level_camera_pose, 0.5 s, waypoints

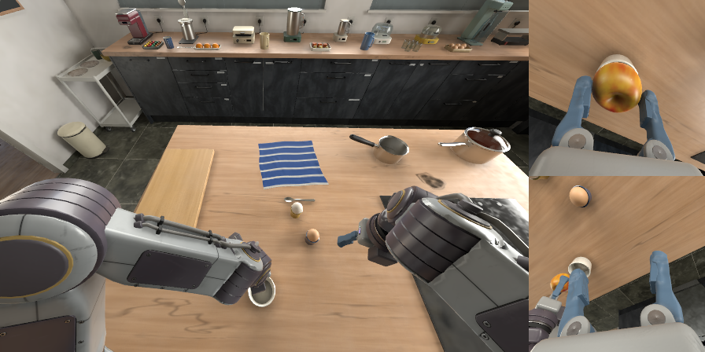R 215 405 102, 0 100 0, 93 0 -36, 72. L -26 546 67, -1 100 0, 95 1 33, 54. Base. Camera 684, 0 80 59, 100 0 0
R554601276500600500593500464072 L493636267499600500595501533054 B500500500

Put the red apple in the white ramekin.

L496637265500600500595500532049
